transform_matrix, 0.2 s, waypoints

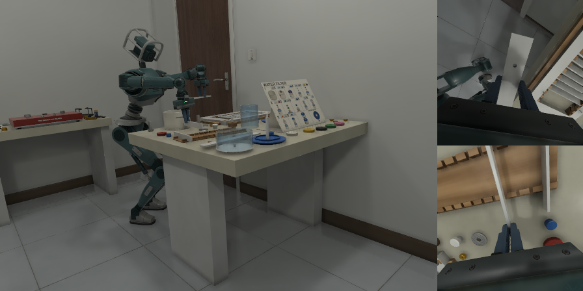R 468 -500 823, 8 6 -99, -73 -68 -10, 5. L 400 201 912, 0 0 -100, 91 -42 0, 35. Base. Camera 944 -2128 1055, -18 96 -22, 98 17 -6
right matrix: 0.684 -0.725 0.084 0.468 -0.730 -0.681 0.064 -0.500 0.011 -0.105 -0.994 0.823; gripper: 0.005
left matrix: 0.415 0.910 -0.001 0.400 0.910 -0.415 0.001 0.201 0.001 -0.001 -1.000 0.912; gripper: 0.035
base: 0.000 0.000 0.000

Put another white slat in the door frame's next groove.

right matrix: 0.685 -0.723 0.092 0.479 -0.729 -0.680 0.078 -0.447 0.006 -0.120 -0.993 0.823; gripper: 0.000
left matrix: 0.405 0.914 0.002 0.401 0.914 -0.405 0.002 0.200 0.002 0.002 -1.000 0.912; gripper: 0.000
